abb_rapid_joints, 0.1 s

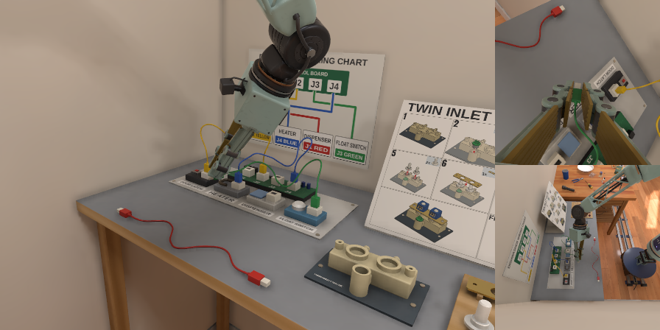R joints -1 52 81 43 54 19, 949 210 109, 1 55 -83, 72 58 39, 15. Torso joints 151. Base. Camera 379 -294 379, 76 56 -33, 60 -80 3
MoveAbsJ [-1.4,52.3,81.0,43.3,53.8,19.0], vmax, fine, tool0;
g_MoveTo 15.5;
Set_torso [150.8];
Set_base [0.0,0.0,0.0];

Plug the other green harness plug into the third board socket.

MoveAbsJ [-2.0,48.7,86.0,42.9,42.1,10.3], vmax, fine, tool0;
g_MoveTo 0.0;
Set_base [0.0,0.1,0.0];
